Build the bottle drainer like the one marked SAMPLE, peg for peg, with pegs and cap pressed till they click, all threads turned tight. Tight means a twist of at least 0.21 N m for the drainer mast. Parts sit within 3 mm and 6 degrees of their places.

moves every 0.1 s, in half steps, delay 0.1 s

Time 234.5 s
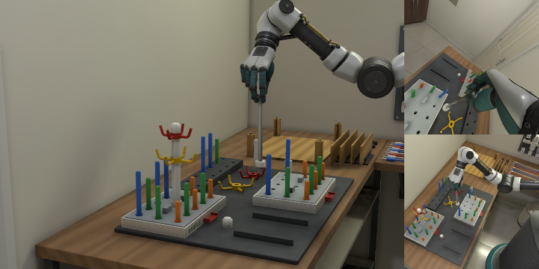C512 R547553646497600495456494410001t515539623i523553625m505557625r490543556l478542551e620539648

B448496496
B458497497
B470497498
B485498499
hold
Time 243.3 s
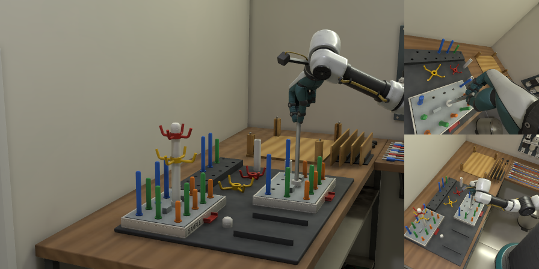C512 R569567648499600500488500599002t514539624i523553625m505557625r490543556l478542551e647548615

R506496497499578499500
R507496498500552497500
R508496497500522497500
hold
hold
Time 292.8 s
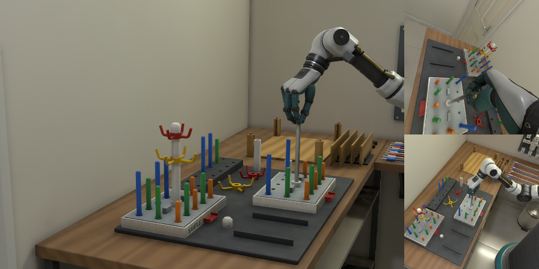C512 R569568649500600500409500460002t514539624i524555625m506556626r490541557l478541552e657559643

R504496496501586499500r499501499
R503496494501584499500r499501499
R503496494501586499500
R503496494500586500500
R503496494500586500500
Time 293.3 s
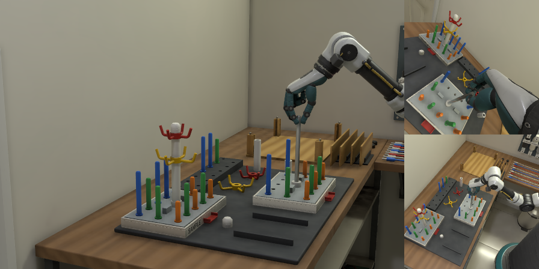C512 R570568649499600500405499532002t515539624i524556625m507556626r490542556l478542551e658564627

R503496494500584497500
R503496494500584497500
R501496496500584497500
R501496496501586499500
R501496496501586499500
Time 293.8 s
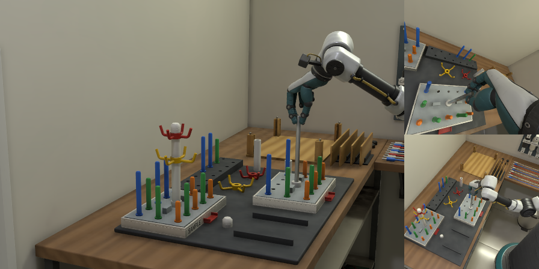C512 R569568648500600500451500587002t515539624i524556625m507556626r490542556l478542551e652556616

R501496496500586500500t503512495r500501500
R501496496500582500500t503510497i498494498m499491496
R503496497500580500500
R503496497500568500500
R503496497500540500500m499492496
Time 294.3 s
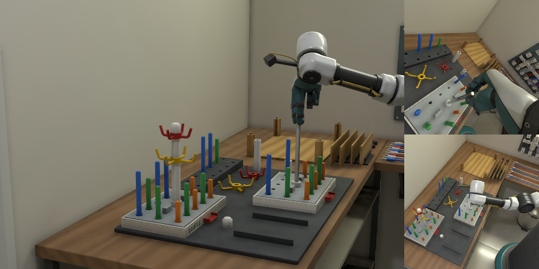C512 R569568648500600500518500598003t515538624i524555625m507556626r490543556l478542551e643539615

Rt503511496
hold
Rt504512495i498493497m499492496
Rt503512496
Rt501505499i499497499m500497499
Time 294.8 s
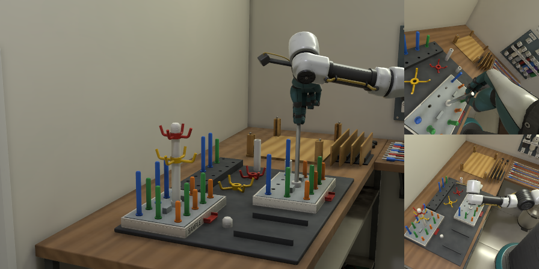C512 R569568648500600500524500597003t516538624i524555625m506555625r490543556l478542551e642536616

R504494498t500499500i500501500m500501500
Rt500497500i500503500m500503500
Rt500496500i500505500m500505500
R503496497t500495500i500505500m500507500r500498502l500499501
R503496497t500497500i499504500m500504500r500499504l500500503
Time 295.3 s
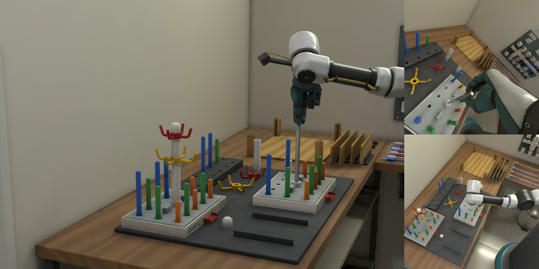C512 R569568648500600500524500597010t515534624i524560625m506559626r490543556l478542551e642536616

Ri499501500r500497505l500499504
Rr500499506l501497504
R503498497500478500500l501498505
R503498497500450500500r500501503
R506500497500426500500r500500502
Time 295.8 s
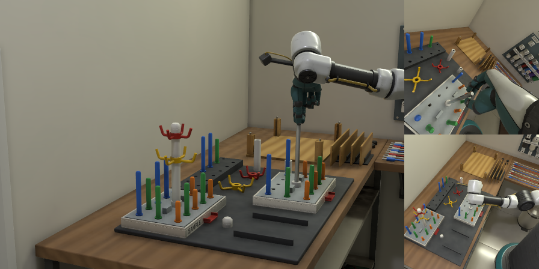C512 R569568648501600500509500600015t515532624i523562625m506562626r490540564l479539558e644542615

R504496498500414500500r500500502l500500501
R504496498500408500500l500500501
R506496500501408501500
R506498500501406501500
R504496501500406500500
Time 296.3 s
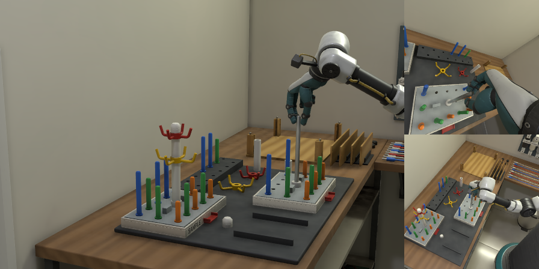C512 R570569648500600500443500582015t515532624i523562625m506562626r490540566l478539559e652556616

R503496500500406500500
R503496500500406500500
R503496500500406500500
R503496500500406500500
R501496499500406500500
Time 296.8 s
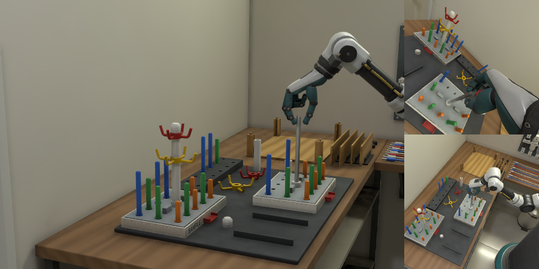C512 R570569649500600501400500507015t515532624i523562625m506562626r490540566l478539559e658563632

R501496499499406501500
R501496501497406500500
R501496501499408499500
R500494500499408499500
R501496499500406500500
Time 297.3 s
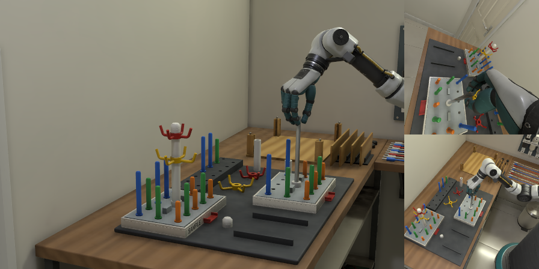C512 R569568649500600500426500432015t515532624i523562625m506562626r490540566l478539559e654553647

R501496499499412501500
R501496499499426501500
R501494499500440500500
R503496497500446500500
R503494497500464500500
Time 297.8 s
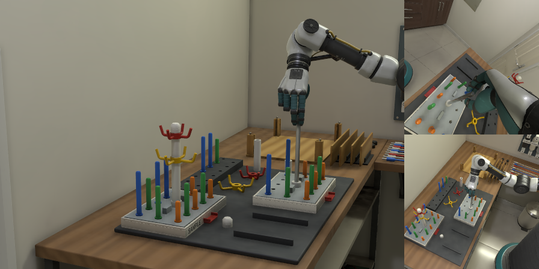C512 R569569649500600500475500403015t515532624i523562625m506562626r490540566l478539559e645538647

hold
hold
R506498497501500501500
hold
hold
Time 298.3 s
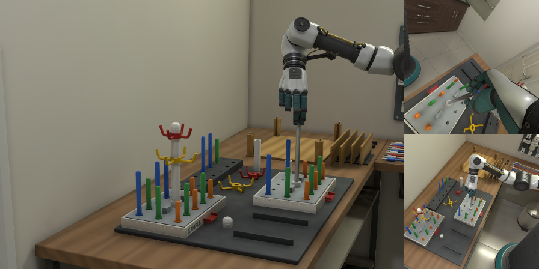C512 R569568649500600500487500401015t515532624i523562625m506562626r490540566l478539559e642529646

hold
Rt500504500i500495500m500494500
hold
Rt500504500i500495500m500494500
Rt500504500i500495500m500499499
R504496498t500502500i500495500
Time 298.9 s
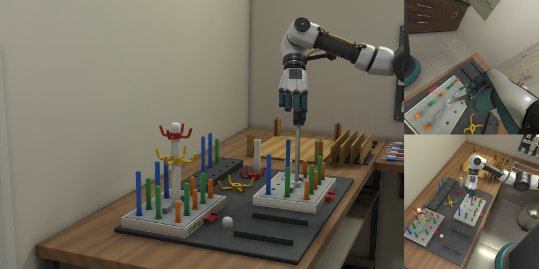C512 R569568649500600500487500401006t515536624i524557626m506557626r490540566l478539559e642530646

Rt500504499i499498499m500496498
Rt501510496i499496497m499492497r500500497l501500498
Rt501511496i499495497
R504496498500508500500t501511496i499494498m500492497r500500497l501501497
R504494498500526500500r500500497l501500497
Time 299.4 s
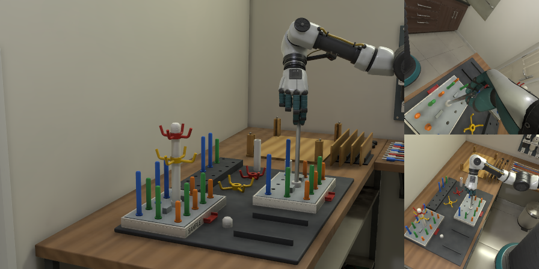C512 R569569649500600500485500401003t516538624i524555625m506556625r490540563l479539557e642531646

R504494498500542500500i498494498
R506496497500554500500t501512496m499492497r500500497l500500498
R506496497500566500500t501513495i498493497m499491496r500500497l500500498
R506496497500574500500t502515494i498492497m499490495l500500498
R506496497500578500500r500501497l500501498
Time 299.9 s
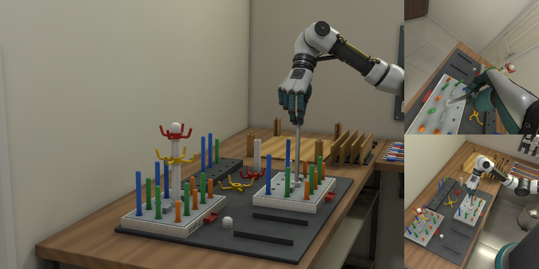C512 R569569649500600500441500420003t514538624i524555625m507557626r490540559l479539554e652549648

R506496497500582500500t504515495l500501498
R504496496500582500500m499489495
R504496496501580499500
R504496496501580499500r500501499l500501499
R503496497501580499500
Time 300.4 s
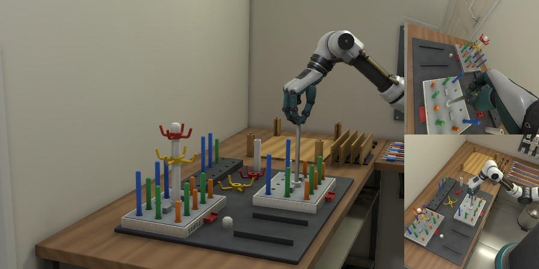C512 R570569649500600500405499470003t514539624i524555625m506557626r490541557l479541552e658560643

R503496497501582499500
R503496497501582499500r499502499
R504494496501582499500
R504494496501582499500
R503496497501582499500
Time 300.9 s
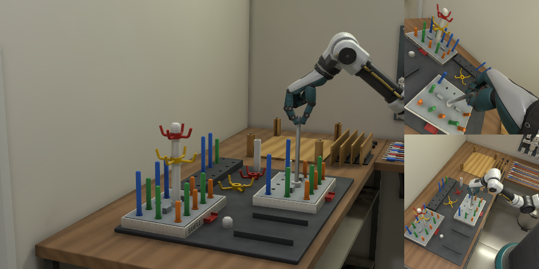C512 R570569648499600499408500538002t514539624i524555625m506557626r490543556l478542551e658564627

R503494497501572499500
R504494498501544499500
Rt507514495m499488494
hold
hold
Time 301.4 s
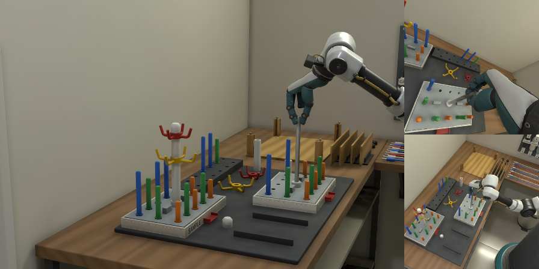C512 R569569648499600499430500572001t512539623i524554625m505556626r490543556l478542551e655560619

Rt505509497i499496498m500493497
Rt501502500i500499500m500499500
Rt500498500i500501500m500502500
Rt500496500i500503500m500504500
Rt500493500i500507500m500507500r500499501l500500501
Rt501490500i500511499m501510499r500498504l500499504
Rt502492500i500511499m501507499r500499503l500499503
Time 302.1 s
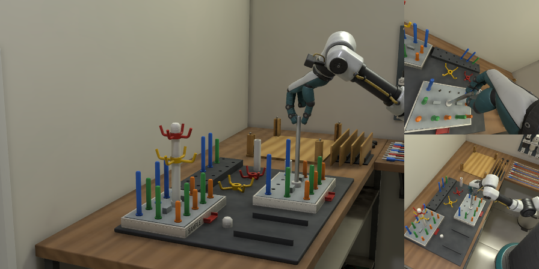C512 R570568648499600500431500572016t512532624i525562625m506564626r490542557l478541552e655560619

Ri499506500m501503499r500498506l501498505
Rt502498501i499501501r500499504l501500503
R501496496m500499500r500500504l500500503
R501494496500498500500r500501503l500500502
R503490497500492500500i500499500r500500502
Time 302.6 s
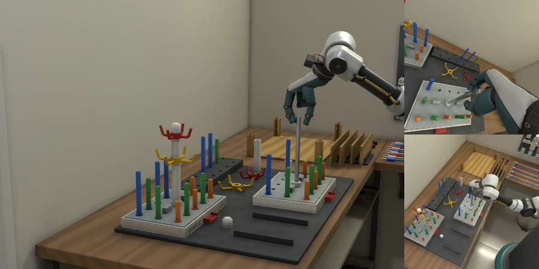C512 R570568648500600500430500572025t515527624i524567625m506567625r490541563l478540557e655560619

R503482497500486500500r500500502l501500501
R504472498500476500500r500499501l501500501
R501464499500470500500r500499501
R501462499500468500500l500499501
R503466497500472500500
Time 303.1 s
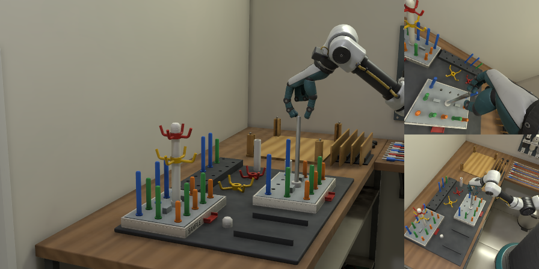C512 R570562648500600500417500556025t515527625i524566625m506566625r490540566l479539559e654559622

R503476497500482500500
R503484497501490501500
hold
R503496497500498500500
hold
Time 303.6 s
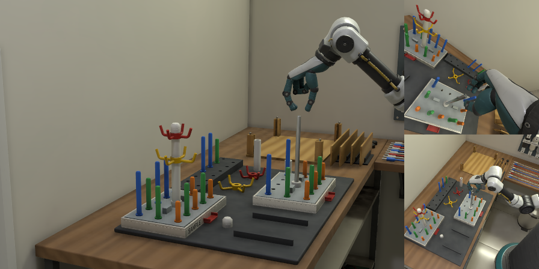C512 R570559648500600500412500548025t515527625i524566625m506566625r490540566l478539560e653558623

R501496499
hold
Rt500498500i500503501m500498499
Rt500488502i499514503m499489491
Rt500474501i497528501m499481475
Rt500467499i493533498m499482461
